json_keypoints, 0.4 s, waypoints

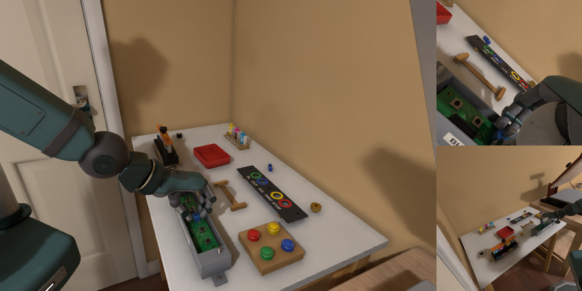R 347 333 901, 13 14 -98, 67 72 19, 13, tips 15 32 125, 24 61 125, 6 61 125. Base. Camera 561 -27 1263, -37 83 -43, 91 41 0
{"arm": {"points": [331.4, 316.5, 1019.1, 335.5, 321.3, 898.1, 357.8, 345.4, 904.4], "thumb": [15.5, 32.4, 124.6], "index": [24.0, 60.7, 125.0], "middle": [6.3, 60.9, 125.2]}, "base": [0.0, 0.0, 0.000]}

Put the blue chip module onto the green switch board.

{"arm": {"points": [331.4, 316.7, 1032.5, 335.3, 321.3, 911.4, 358.0, 345.9, 917.8], "thumb": [15.6, 32.7, 124.4], "index": [23.9, 60.8, 124.9], "middle": [6.3, 60.9, 125.1]}, "base": [-0.1, 0.0, 0.000]}
